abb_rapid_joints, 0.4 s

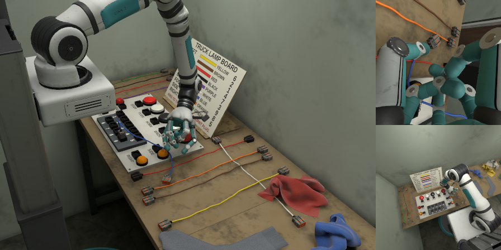R joints -13 67 99 153 -65 64, 383 -32 88, -57 -56 -60, -80 55 24, 28, tips 0 -35 147, 25 -8 108, -5 -6 133, -14 20 147, 20 7 93. Torso joints 876. Base. Camera -124 -1027 894, 41 73 -54, 87 -49 1
MoveAbsJ [-12.9,67.3,98.7,152.6,-65.0,64.5], vmax, fine, tool0;
g_MoveTo 28.2;
Set_thumb [0.0,-34.6,147.1];
Set_index [25.3,-8.3,108.2];
Set_middle [-4.6,-5.5,132.8];
Set_ring [-14.1,19.9,146.7];
Set_little [19.9,6.8,92.8];
Set_torso [876.4];
Set_base [0.0,0.0,0.0];

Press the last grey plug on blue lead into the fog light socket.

MoveAbsJ [-9.5,72.5,95.0,154.5,-65.5,65.4], vmax, fine, tool0;
g_MoveTo 28.0;
Set_thumb [0.0,-34.1,146.5];
Set_index [25.5,-8.1,108.9];
Set_ring [-14.0,20.3,146.2];
Set_little [19.3,6.6,93.8];
Set_base [-0.1,-0.1,0.0];
